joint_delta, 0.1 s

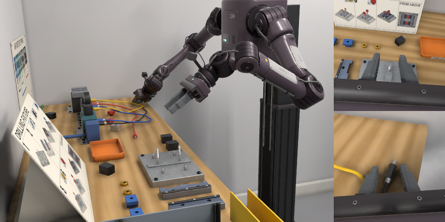R joints 11 65 -45 101 -15 -84 -50, 449 -499 865, 29 -78 -56, -94 -35 0, 39. L joints -11 38 34 119 -63 -36 -112, 520 419 1059, 82 0 -58, 0 -100 0, 34. Torso joints 788. Base. Camera 826 1514 1358, -25 -93 -26, -96 27 -4

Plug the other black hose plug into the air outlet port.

R500499501499499499499461 L501500499499500500500500 B500500500
